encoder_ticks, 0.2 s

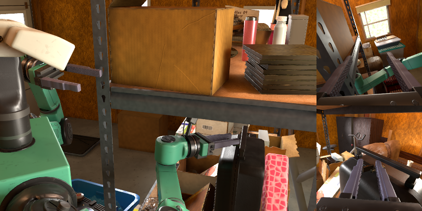R joints 59 -5 -76 65 -31 -67 -92, 655 98 1244, 100 -2 -7, -2 -100 0, 28. L joints 39 51 51 141 -63 90 14, 226 142 1473, 66 -75 -7, -75 -65 -15, 80. Torso joints 916. Camera 59 -565 1653, 43 84 -33, 89 -45 0
2719,1991,1181,2789,1700,1283,1000,28,2496,2623,2624,3657,1328,3076,2202,80,916

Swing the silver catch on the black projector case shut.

2717,1991,1179,2788,1698,1284,1004,28,2497,2623,2624,3657,1328,3076,2202,80,916
